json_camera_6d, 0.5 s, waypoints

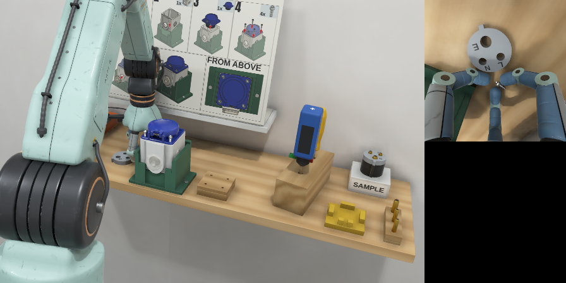R -176 41 1189, -6 89 45, 35 -40 85, 17, tips 0 -17 133, 14 8 133, -14 8 133. Base. Camera 591, 6 -89 -46
{"arm": {"position": [-0.176, 0.041, 1.189], "rotation": [-0.936, -0.207, 0.286, 0.348, -0.401, 0.848], "gripper": 0.017, "thumb": [0.000, -0.017, 0.133], "index": [0.014, 0.008, 0.133], "middle": [-0.014, 0.008, 0.133]}, "base": [0.000, 0.000, 0.000]}

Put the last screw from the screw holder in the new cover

{"arm": {"position": [-0.175, 0.043, 1.188], "rotation": [-0.936, -0.207, 0.286, 0.348, -0.401, 0.848], "gripper": 0.020, "thumb": [0.000, -0.017, 0.133], "index": [0.015, 0.008, 0.132], "middle": [-0.015, 0.009, 0.133]}, "base": [0.000, 0.000, 0.000]}
